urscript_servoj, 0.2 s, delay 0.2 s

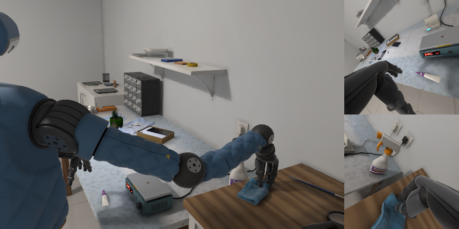R joints 35 60 6 53 49 -72 -15, 465 -747 168, -13 -1 -99, 92 -37 -12, 1, tips 16 34 124, 24 51 125, 6 52 125, -13 48 121. L joints 20 -6 -60 116 -23 -109 50, 358 -58 125, 0 0 -100, -100 0 0, 96, tips 17 13 122, 29 -106 123, 6 -107 125, -18 -107 121. Torso joints 365. Camera -489 -667 692, 92 26 -30, 28 -96 3
servoj([0.6133, 1.0463, 0.1115, 0.9209, 0.8515, -1.2492, -0.2595]) # right
rq_move(251) # right
set_thumb([0.016, 0.034, 0.124]) # right
set_index([0.024, 0.051, 0.125]) # right
set_middle([0.006, 0.052, 0.125]) # right
set_ring([-0.013, 0.048, 0.121]) # right
servoj([0.3550, -0.1108, -1.0459, 2.0284, -0.4019, -1.9002, 0.8689]) # left
rq_move(0) # left
set_thumb([0.017, 0.013, 0.122]) # left
set_index([0.029, -0.106, 0.123]) # left
set_middle([0.006, -0.107, 0.125]) # left
set_ring([-0.018, -0.107, 0.121]) # left
set_torso([0.365])

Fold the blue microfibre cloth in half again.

servoj([0.2180, 1.0891, 0.3968, 1.3006, 0.8530, -1.2155, -0.0650]) # right
rq_move(255) # right
set_thumb([0.018, 0.054, 0.117]) # right
set_index([0.023, 0.040, 0.121]) # right
set_middle([0.006, 0.046, 0.122]) # right
set_ring([-0.012, 0.048, 0.121]) # right
servoj([0.3544, -0.1097, -1.0458, 2.0311, -0.4021, -1.9009, 0.8686]) # left
